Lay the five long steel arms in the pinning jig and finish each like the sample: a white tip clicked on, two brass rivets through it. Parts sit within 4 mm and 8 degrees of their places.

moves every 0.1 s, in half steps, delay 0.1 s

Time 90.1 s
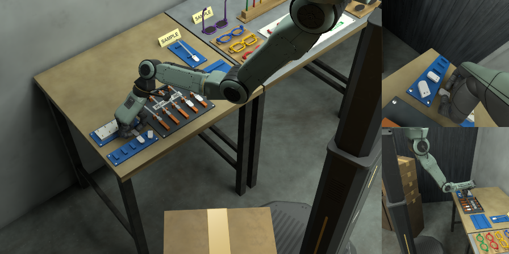C550 R430836529500600500423500436007t522538629i524575631m508552590r487548580e524761512

Rt501500500i500499500m500501500r500500501
Rt500500499i500499499r499500500
Rt501502499i501496499m500500498r500500498
Rt501504498i501495498m500500496r500500496
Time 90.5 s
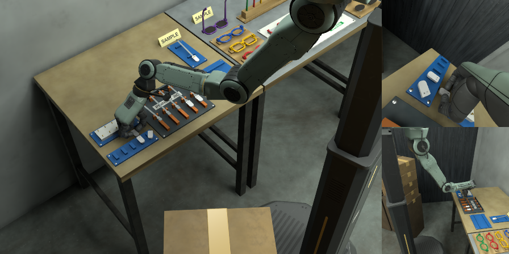C550 R430836529500600500423500436004t522540629i524573630m508553589r486548580e524761512

Rt500501500i500499500m500500501r501500500
Rt500503499i500498499m500500501r500500501
Rt500505498i500496498m500500497r500501497
Ri501496498m500500496r500500496
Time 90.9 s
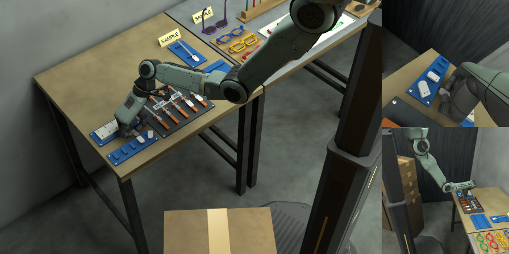C550 R430836529500600500423500436003t522540628i524572630m508552588r487548578e524761512

Ri501495498m500500496
Rm500500496r500500497
Rr500500497
Rm500500496r500501497
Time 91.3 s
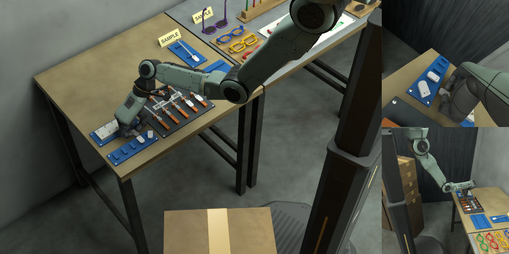C550 R430836529500600500423500436003t522540628i524572630m508553584r487549574e524761512

R500498500m500500496r500501497
R500488500
R500474500m500501497r500501497
R502458500
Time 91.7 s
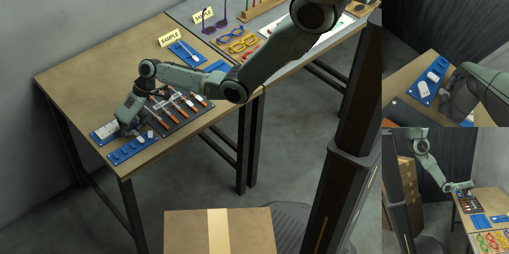C550 R430835529500600500423500436003t522540629i524572630m508553578r487550570e524761512

R508450502
R526464511r500501499
R547484522500502500500
R569496530500504500500
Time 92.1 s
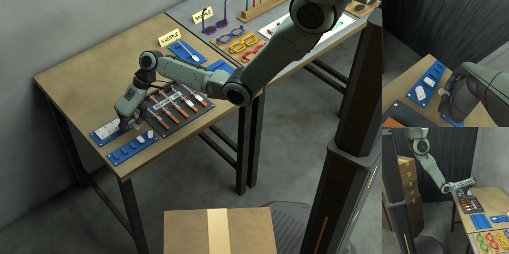C550 R433826530500600500423500436004t522540629i524572630m508554576r487551568e528763511

R585500537
R591502539500504498500
R591502539500504498500
R589502539500504498500
